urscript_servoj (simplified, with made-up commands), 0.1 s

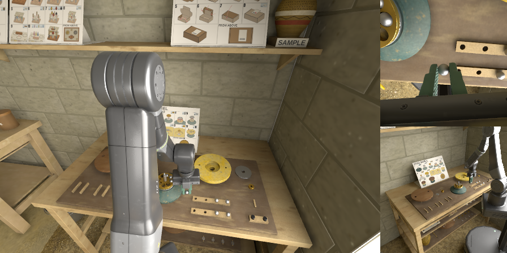R joints 37 30 114 -1 36 -7, 292 -262 101, -1 -1 -100, -49 -87 1, 17. Torso joints 468. Base. Camera -93 -48 730, 72 -44 -54, -52 -85 0
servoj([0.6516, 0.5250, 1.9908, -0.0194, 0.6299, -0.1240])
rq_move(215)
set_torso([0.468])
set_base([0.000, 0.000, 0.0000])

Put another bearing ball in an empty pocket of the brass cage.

servoj([0.5345, 0.4898, 1.9266, -0.0008, 0.7221, 0.0734])
rq_move(228)
set_base([0.000, 0.000, 0.0004])
